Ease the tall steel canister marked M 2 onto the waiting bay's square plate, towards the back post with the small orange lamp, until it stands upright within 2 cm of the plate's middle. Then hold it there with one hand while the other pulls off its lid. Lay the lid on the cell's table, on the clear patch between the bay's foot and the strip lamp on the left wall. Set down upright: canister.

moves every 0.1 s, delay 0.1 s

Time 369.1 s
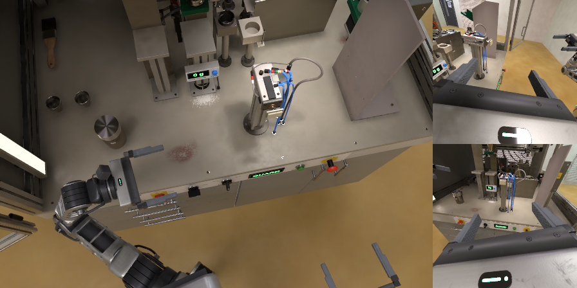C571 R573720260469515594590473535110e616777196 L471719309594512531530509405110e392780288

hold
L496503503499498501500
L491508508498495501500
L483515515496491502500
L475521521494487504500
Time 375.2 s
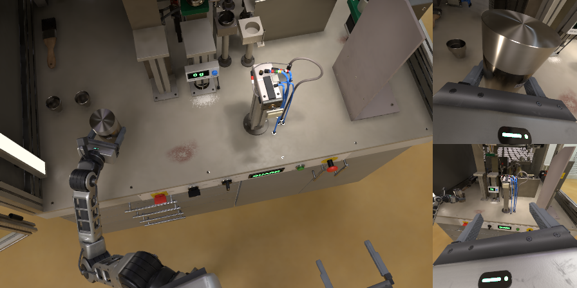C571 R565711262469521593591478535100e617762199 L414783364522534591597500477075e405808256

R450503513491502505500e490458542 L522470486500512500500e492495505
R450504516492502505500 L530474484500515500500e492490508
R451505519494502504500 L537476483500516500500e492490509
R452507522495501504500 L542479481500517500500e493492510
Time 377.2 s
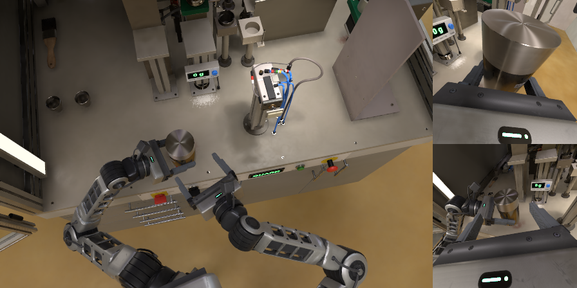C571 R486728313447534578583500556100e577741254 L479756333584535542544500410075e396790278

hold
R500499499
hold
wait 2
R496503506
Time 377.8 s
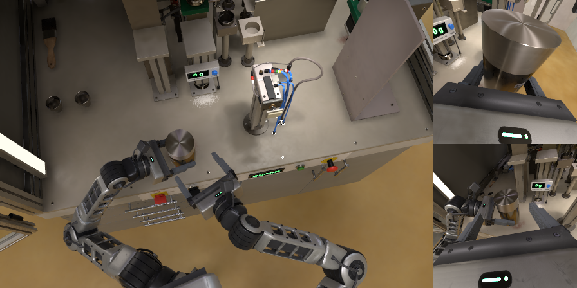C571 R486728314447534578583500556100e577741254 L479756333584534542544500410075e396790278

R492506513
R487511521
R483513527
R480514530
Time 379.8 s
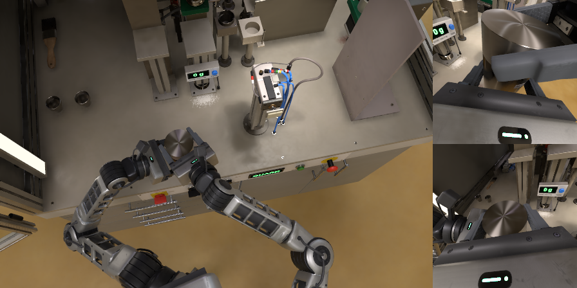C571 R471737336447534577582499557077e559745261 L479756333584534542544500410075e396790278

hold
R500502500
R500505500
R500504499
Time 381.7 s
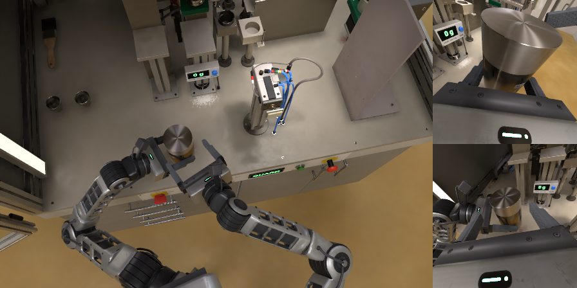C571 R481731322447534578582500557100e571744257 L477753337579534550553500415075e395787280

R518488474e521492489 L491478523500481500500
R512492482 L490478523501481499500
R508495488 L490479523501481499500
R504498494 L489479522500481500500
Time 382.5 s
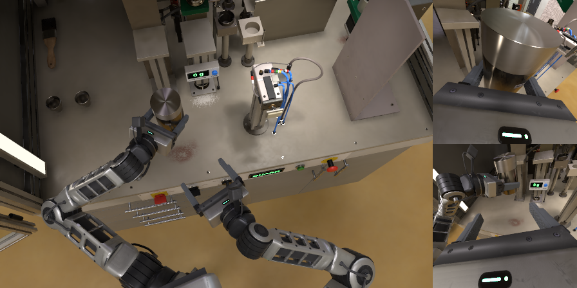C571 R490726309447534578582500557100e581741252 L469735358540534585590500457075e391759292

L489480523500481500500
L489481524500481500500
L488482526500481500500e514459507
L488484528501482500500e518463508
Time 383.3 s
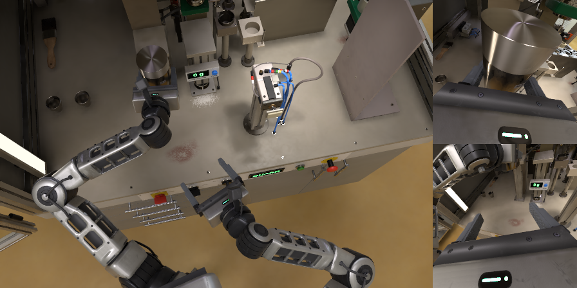C571 R490726309447534578582500557100e581741252 L459721380490534594599500511075e402723298

L496496510500494500500
L497498505
L499498501
hold
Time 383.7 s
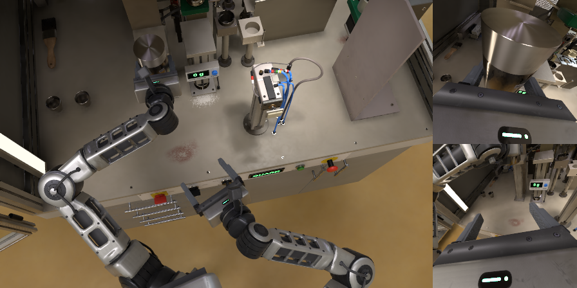C571 R490726309447534578582500557100e581741252 L457720386481534592598500521075e407718299

hold
hold
L498500507
L496500517
L495501527
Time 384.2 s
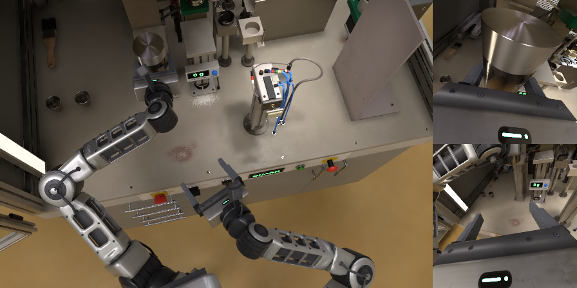C571 R490726309447534578582500557100e581741252 L456720388481534592598500520075e407718300

L493501534
L492502537
L492502537
L493502532
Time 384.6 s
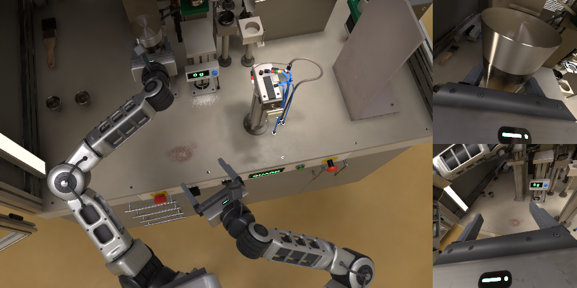C571 R490726309447534578582500557100e581741252 L453721403481534592598500521075e412717303

L495502525
L497504515
L499506507
L500504502
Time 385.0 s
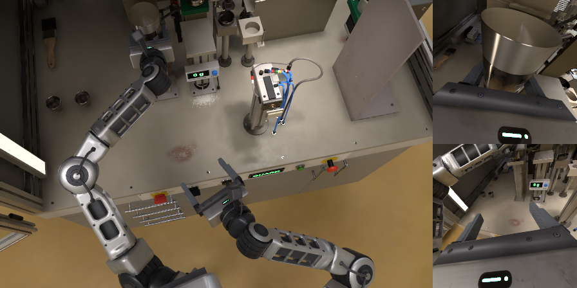C571 R490726309447534578582500557100e581741252 L451723413481534592598500520075e417716306

L500502500500500500521
hold
L500501498
hold
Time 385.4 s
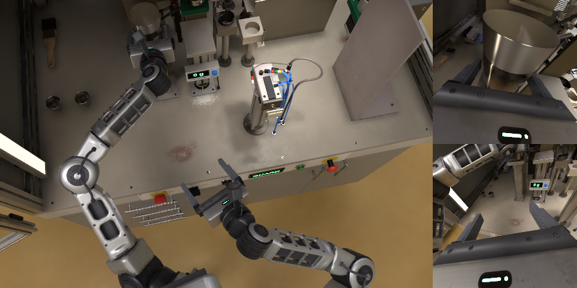C571 R490726309447534578582500557100e581741252 L451724413481534592598500520096e417717306

hold
hold
L500493499
L500484499499500500500e504497500
L501474498497500499500
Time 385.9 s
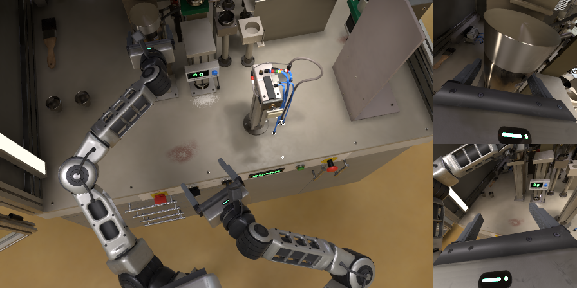C571 R490726309447534578582500557100e581741252 L451723413481534592598500520096e417716306

L501470497496500499500
L501469496497500500500
L501474497498500500500
L500481498498500499500
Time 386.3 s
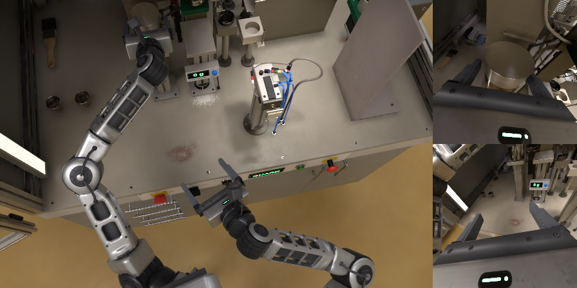C571 R490726309447534578582500557100e581741252 L451711412481538590598500520096e422712306

L500488499
L500494500
hold
hold
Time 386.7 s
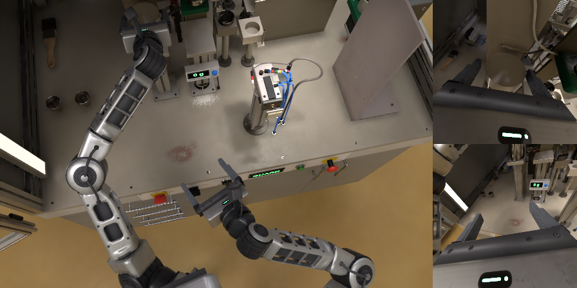C571 R490726309447534578582500557100e581741252 L451705411482540590598500520096e425709305

L500501500500500500460
L500501500500500500460
L499500500500500500460
L500500500500500500490
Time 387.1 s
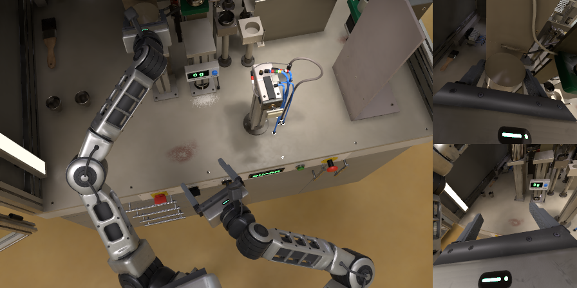C571 R490726309447534578582500557100e581741252 L452705411482540590598500520076e425709305

L500498500500500500490
L500491500500500500490
L500482500
L500477499
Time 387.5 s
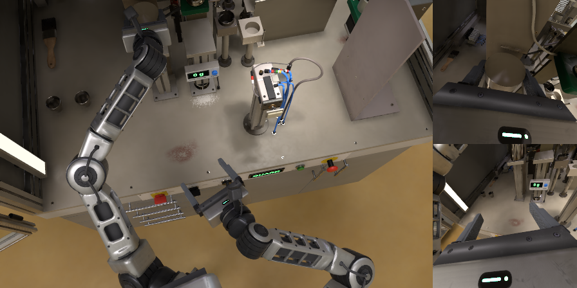C571 R490726309447534578582500557100e581741252 L451704411482540590598500520076e425709305

L500477497
L500483489
L501490480
L501496468e476500489
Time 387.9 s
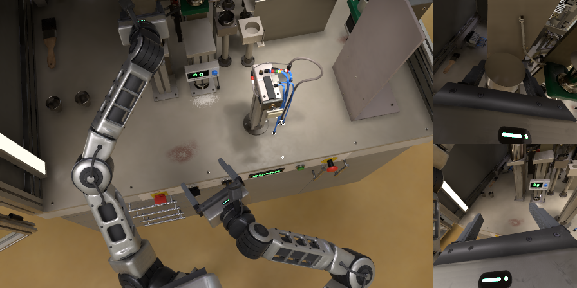C571 R490726309447534578582500557100e581741252 L452695409482540590598500520076e429705304

L502499459e471503487
L502499459
L502499465
L502500476
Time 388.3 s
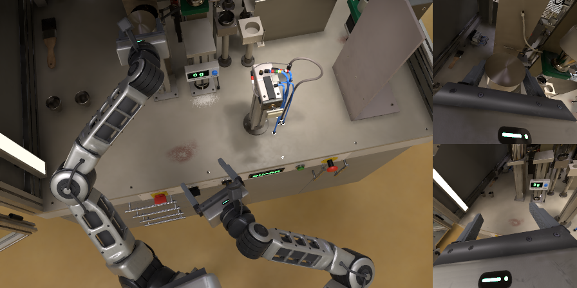C571 R490726309447534577582500557100e581741252 L452694393482540590598499520076e418706298

L501501485
L500501493
hold
hold
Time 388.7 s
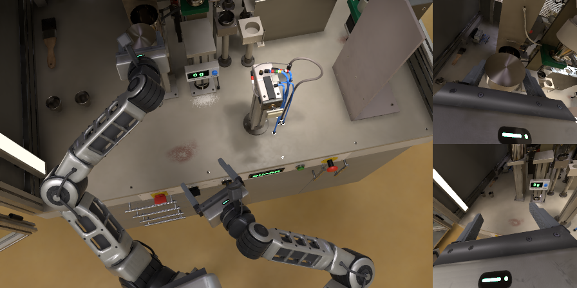C571 R490726309447534577582500557100e581741252 L453694386482540590598499520076e414706296

L497509498
L492519495
L484531492
L479540490
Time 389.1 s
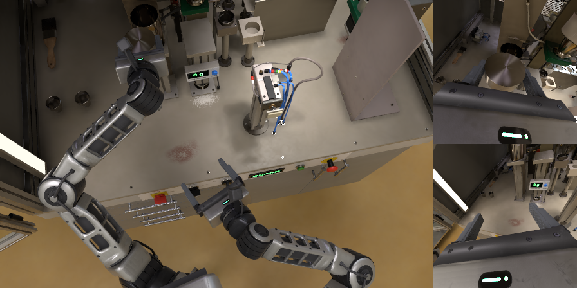C571 R490726309447534578582500557100e581741252 L451698385482540590598500520076e411709296

L477546490e469545500
L476548489
L474548489
L474548489
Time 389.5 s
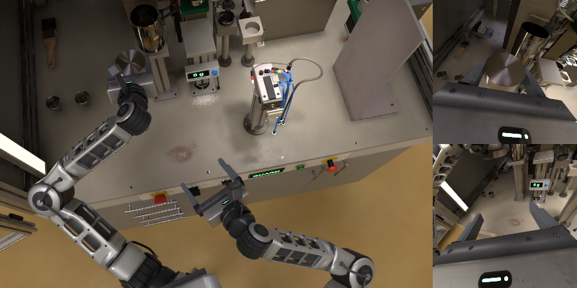C571 R490726309447534577582500557100e581741252 L442717380482540590598499520076e398727295

L474548490
L474548491
L473548492e499572486
L473548493
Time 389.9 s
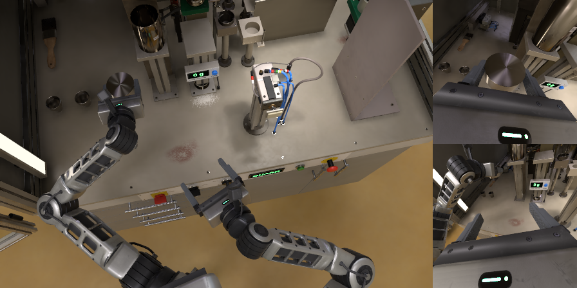C571 R490726309447534577582500557100e581741252 L430738376482540590598499520076e392757293

L472548494500500501500
L473548495500501501500
L474549497499502500500
L475549498500502500500
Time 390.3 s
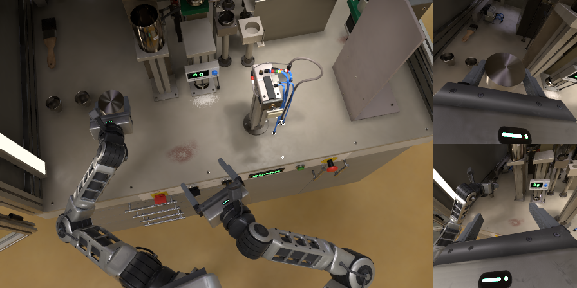C571 R490726309447534577582500557100e581741252 L419759373483540590598500519076e394785282

L477550500500504500500e507529461
L481550500500507500500e505522462
L485549499500507500500e505517466
L490546499500505500500
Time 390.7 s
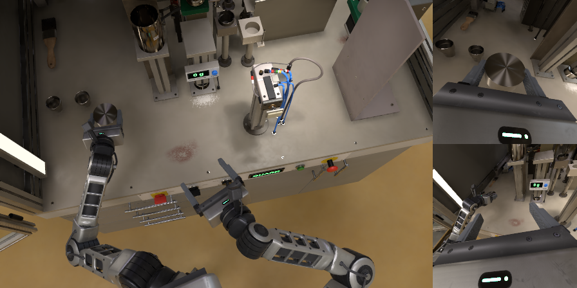C571 R490726309447534578582500557100e581741252 L409781373489540591599500512076e397798265

L495538499
L499531499
L500521500
L500513500
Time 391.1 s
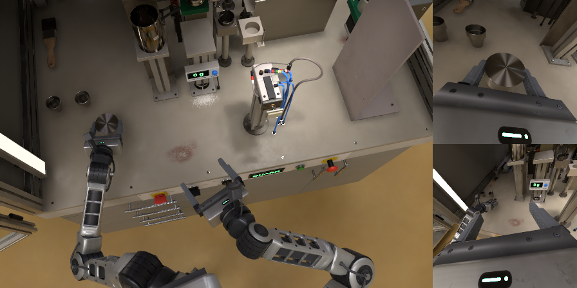C571 R490726309447534578582500557100e581741252 L406798372493540591600500508076e400804256

L500506500
L500503500500500500524
L500502499
hold
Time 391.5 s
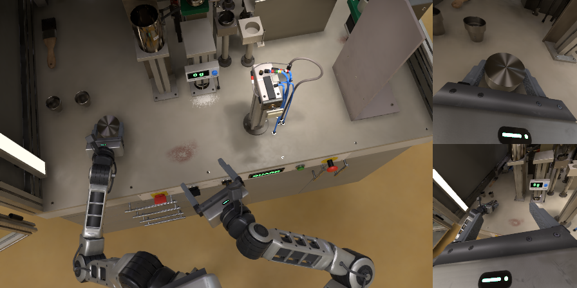C571 R490726309447534578582500557100e581741252 L406801372493540591600500508076e401805255

hold
hold
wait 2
L501490497
L501479494
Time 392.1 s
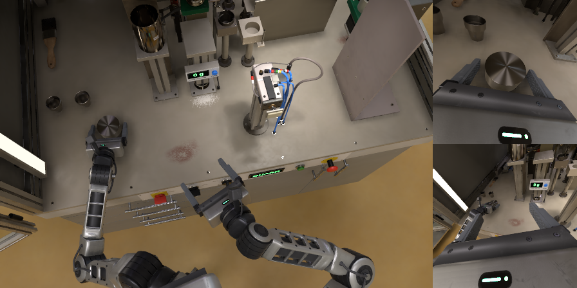C571 R490726309447534578582500557100e581741252 L406802372493540591600500508100e402805255

L501466489
L501459485e487486501
L501460483
L501466484
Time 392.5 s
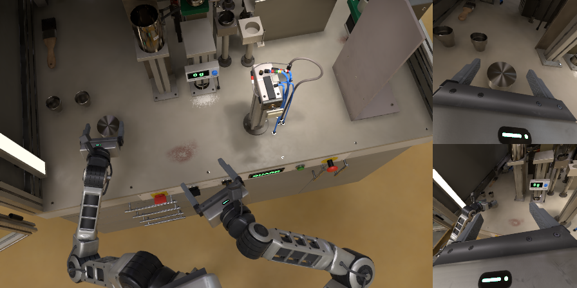C571 R490726309447534578582500557100e581741252 L406786367493540591600500508100e398801255

L501476488
L501485493
L500493497
hold
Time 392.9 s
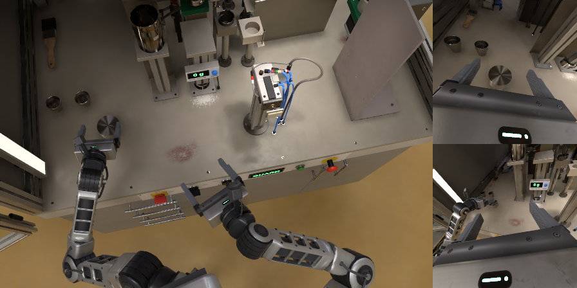C571 R490726309447534578582500557100e581741252 L407777362493540591600500508100e396798256

L500500500
hold
hold
hold
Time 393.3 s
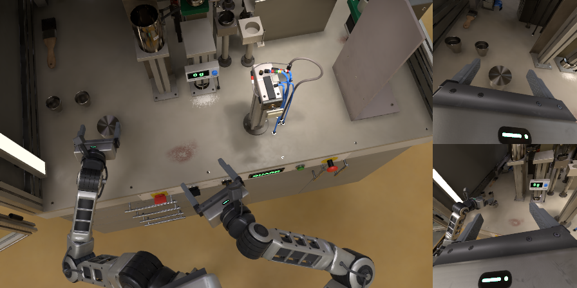C571 R490726309447534578582500557100e581741252 L407777362493540591600500508100e395798256

hold
hold
hold
hold
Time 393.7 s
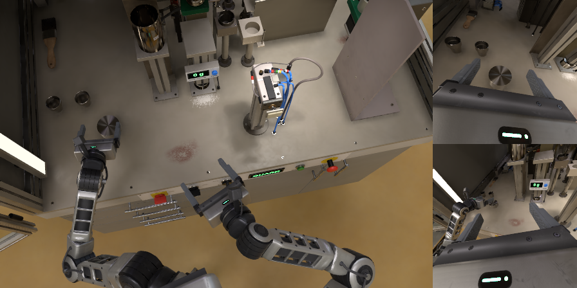C571 R490726309447534578582500557100e581741252 L407777362493540591600500508100e395798256

hold
hold
hold
hold
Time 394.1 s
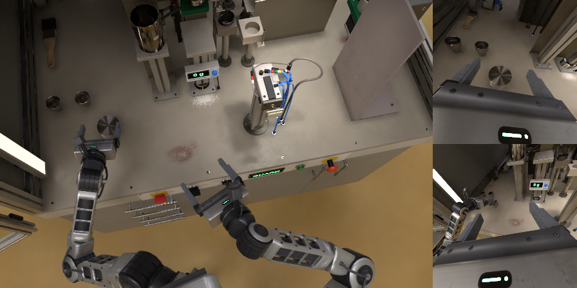C571 R490726309447534578582500557100e581741252 L407777362493540591600500508100e395798256

hold
hold
hold
hold
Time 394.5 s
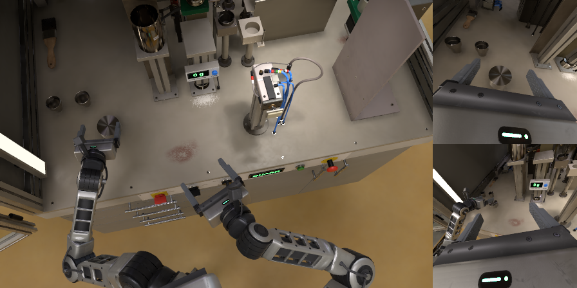C571 R490726309447534578582500557100e581741252 L407777362493540591600500508100e395798256

done
